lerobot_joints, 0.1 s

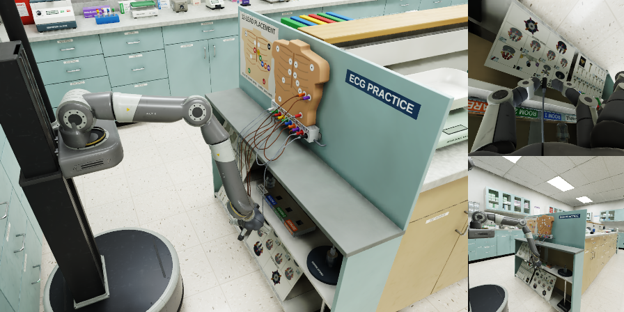R joints 13 90 -20 77 -61 -48 -41, 647 -182 445, 43 26 -87, -53 85 0, 21, tips 0 -24 176, 30 125 157, 0 21 178, -30 125 157. Torso joints 685. Base. Camera 135 -1157 1580, 32 77 -56, 92 -39 -2
{"j1.pos": 13.0, "j2.pos": 89.7, "j3.pos": -20.1, "j4.pos": 77.3, "j5.pos": -60.7, "j6.pos": -47.7, "j7.pos": -40.8, "grip.pos": 14, "thumb_x.pos": 0.0, "thumb_y.pos": -23.6, "thumb_z.pos": 176.2, "index_x.pos": 30.3, "index_y.pos": 124.6, "index_z.pos": 156.7, "middle_x.pos": 0.0, "middle_y.pos": 21.0, "middle_z.pos": 178.0, "ring_x.pos": -30.3, "ring_y.pos": 125.1, "ring_z.pos": 156.6, "t1.pos": 685.0, "forward.pos": 0.0, "left.pos": 0.0, "turn_left.pos": 0.0}

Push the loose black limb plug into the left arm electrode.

{"j1.pos": 12.0, "j2.pos": 90.5, "j3.pos": -20.0, "j4.pos": 74.9, "j5.pos": -61.7, "j6.pos": -46.3, "j7.pos": -38.8, "grip.pos": 14, "thumb_x.pos": 0.0, "thumb_y.pos": -23.5, "thumb_z.pos": 176.2, "index_x.pos": 30.3, "index_y.pos": 125.1, "index_z.pos": 156.2, "middle_x.pos": 0.0, "middle_y.pos": 21.1, "middle_z.pos": 178.0, "ring_x.pos": -30.3, "ring_y.pos": 124.5, "ring_z.pos": 156.3, "t1.pos": 685.0, "forward.pos": 0.0, "left.pos": 0.0, "turn_left.pos": 0.0}
